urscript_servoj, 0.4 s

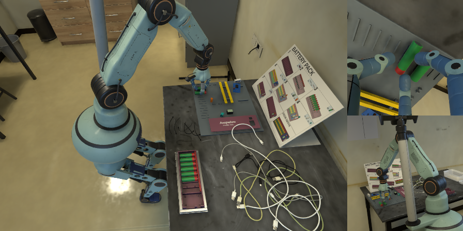R joints -27 25 112 -9 35 -56, 380 203 52, 0 -1 -100, 0 100 -1, 32, tips 0 -24 147, 21 12 146, -21 12 146. Torso joints 185. Base. Camera 213 -659 880, 1 64 -77, 100 -6 -5
servoj([-0.4651, 0.4284, 1.9516, -0.1575, 0.6079, -0.9816])
rq_move(197)
set_thumb([0.000, -0.024, 0.147])
set_index([0.021, 0.012, 0.146])
set_middle([-0.021, 0.012, 0.146])
set_torso([0.185])
set_base([0.000, 0.000, 0.0000])

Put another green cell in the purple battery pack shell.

servoj([-0.4779, 0.4582, 1.9318, -0.1550, 0.5914, -0.9691])
set_index([0.020, 0.012, 0.146])
set_base([0.000, 0.000, -0.0001])
